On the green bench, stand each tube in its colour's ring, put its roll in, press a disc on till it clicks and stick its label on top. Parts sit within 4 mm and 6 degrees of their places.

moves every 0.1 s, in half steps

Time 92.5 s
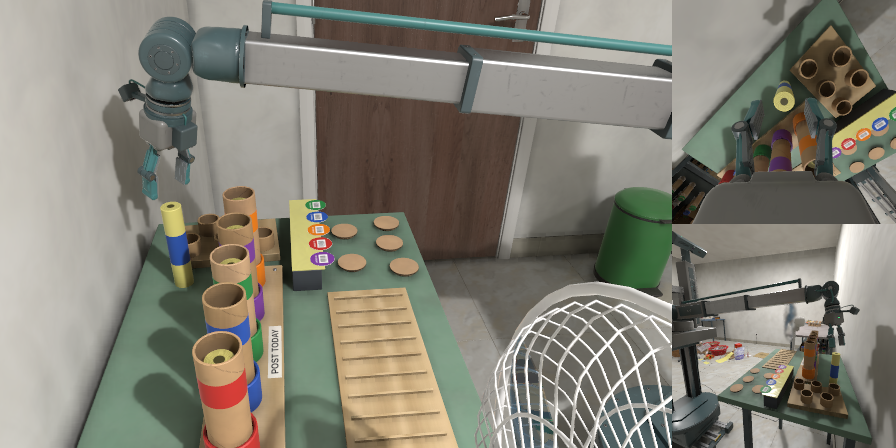C531 R430601446478596515557500582054e467549439

R500562500
R500552500
R500534500
hold
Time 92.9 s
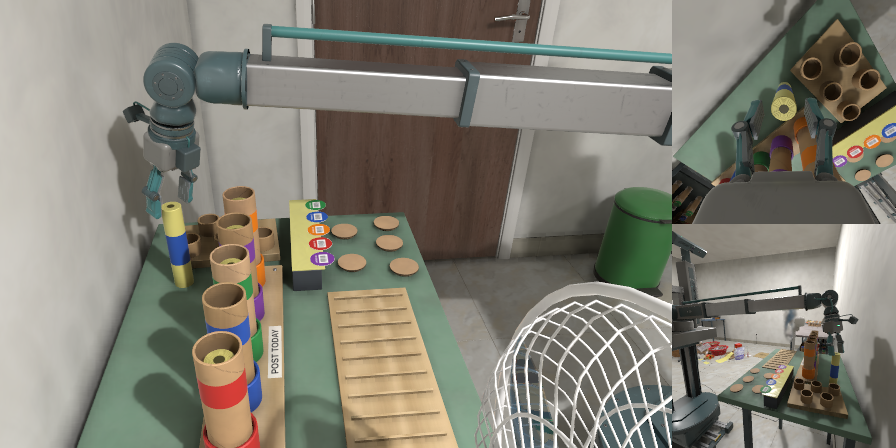C531 R430610446478596515557500582054e467557439

hold
R500500500500498500477
hold
hold
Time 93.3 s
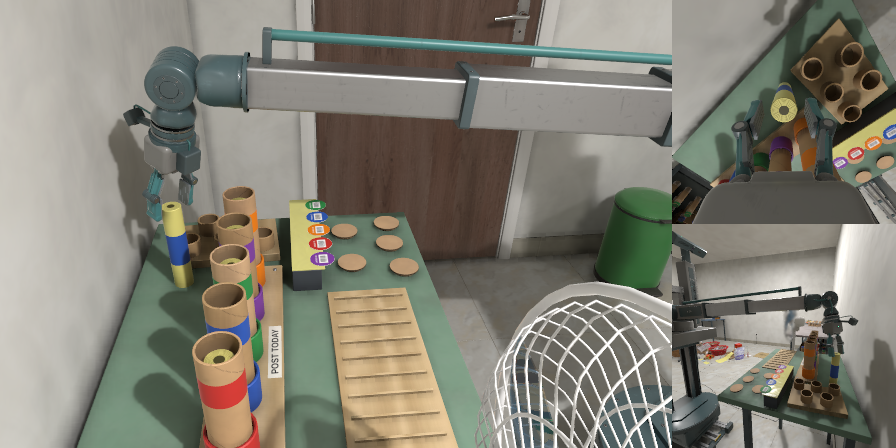C531 R430610446478596515556500583052e467557439

hold
hold
hold
hold
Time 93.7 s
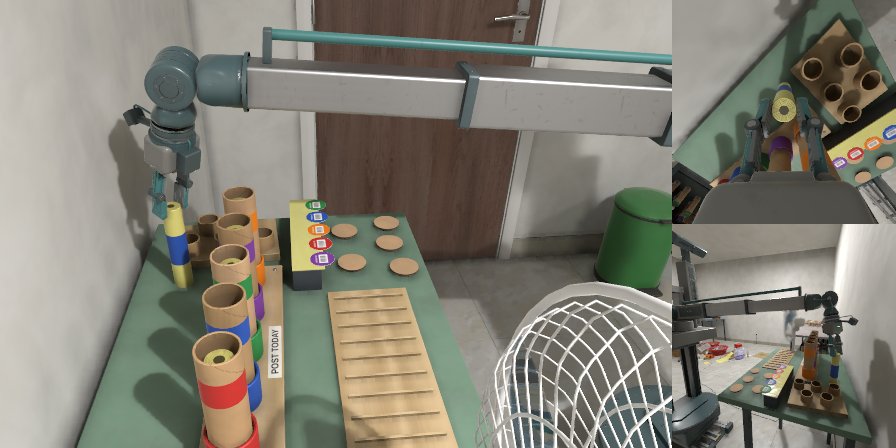C531 R430610446478596515556500583032e467557439

hold
R500468500
R500434500
R500396498
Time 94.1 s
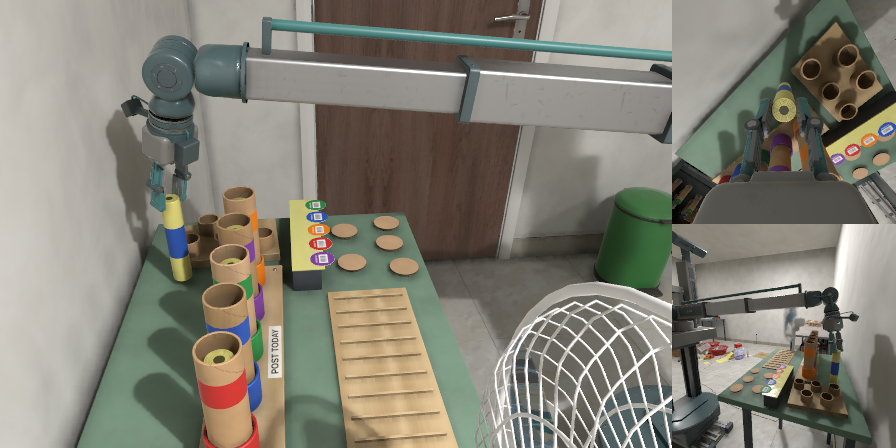C531 R430604446478596515556500583032e467554439

R503376494
R507372483
R516372468
R526382448
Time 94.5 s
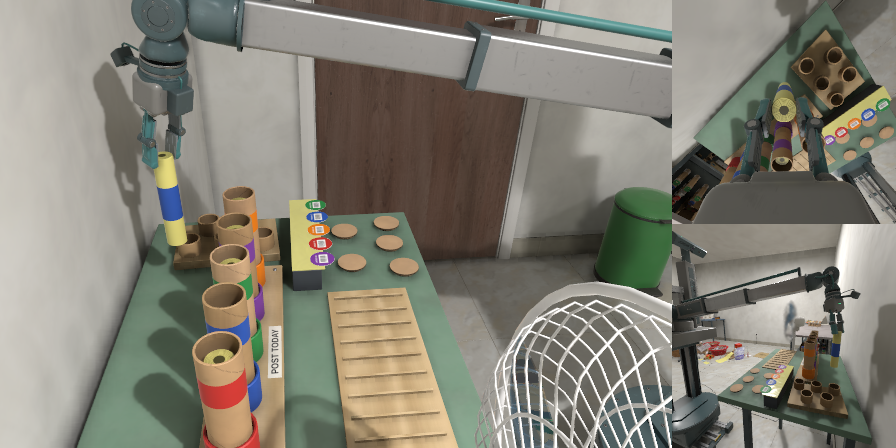C531 R431584443478596515556500583032e468535437

R535392429
R542406414
R548416405
R551428398
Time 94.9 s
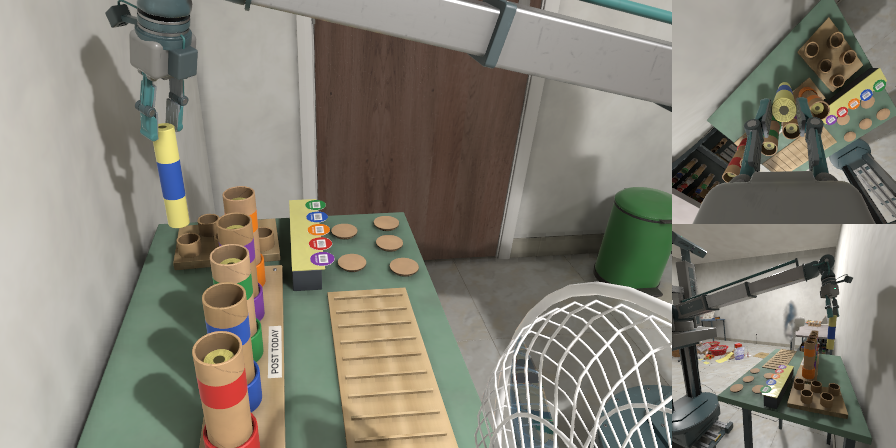C531 R438568429478596515556500583032e474521426

R554438392
R557446388
R558456385
R558462383498500498500
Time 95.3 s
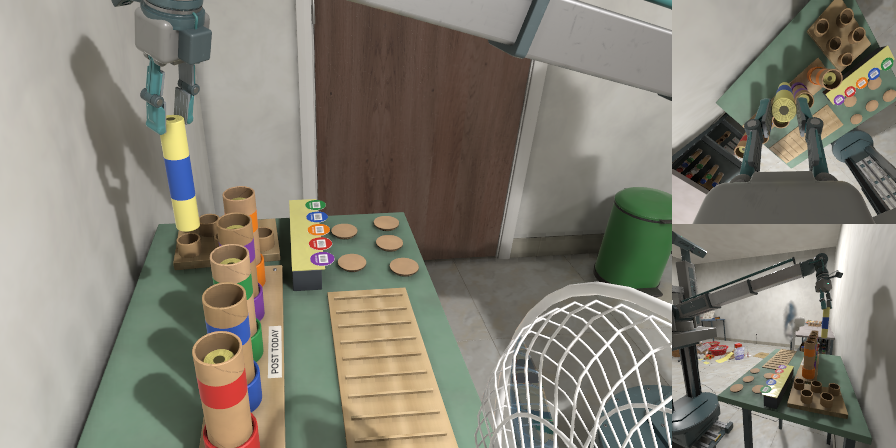C531 R448559411478596515556500583032e483512409

R559468381
R560476381
R561482379
R560492383
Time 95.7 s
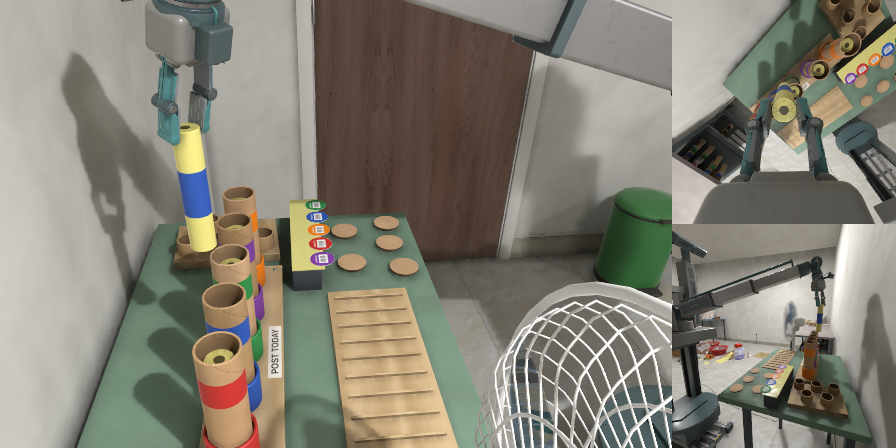C531 R458556392479597514556500583032e491508392

R555500390
R545516409
R533524433
R519522461
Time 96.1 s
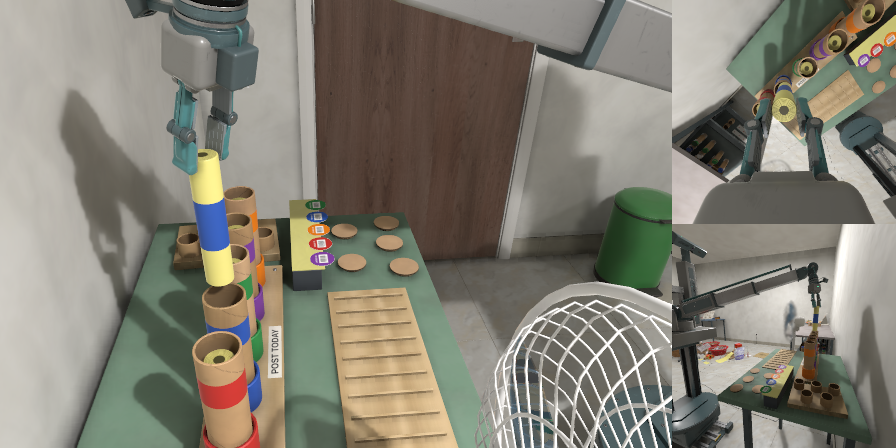C531 R465558377479597514556500583032e499510378

R510514481
hold
hold
R500500500
hold
